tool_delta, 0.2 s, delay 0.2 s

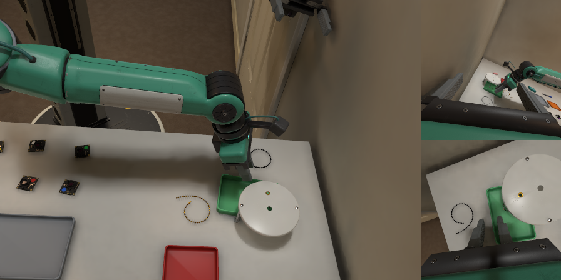R 142 619 438, 37 93 -5, -16 0 -99, 25. L 252 429 711, 4 7 -100, -97 -25 -5, 110. Camera 1467, 8 77 64, 99 -10 0

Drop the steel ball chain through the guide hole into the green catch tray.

R493501517500500500500 L500500500500500500500
